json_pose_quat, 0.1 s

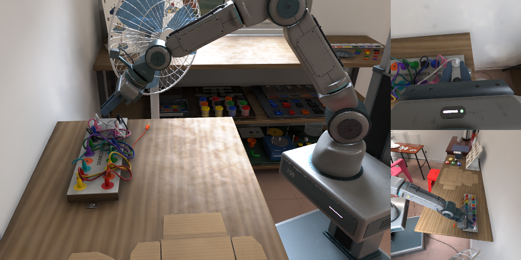R 691 -306 68, 66 -24 -71, -33 -94 1, 19. Camera 869 646 545, -38 -78 -50, -90 43 2
{"arm": {"position": [0.691, -0.306, 0.068], "rotation": [0.067, 0.913, -0.152, 0.371], "gripper": 0.019}}

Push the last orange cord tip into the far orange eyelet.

{"arm": {"position": [0.671, -0.298, 0.088], "rotation": [0.087, 0.951, -0.074, 0.289]}}
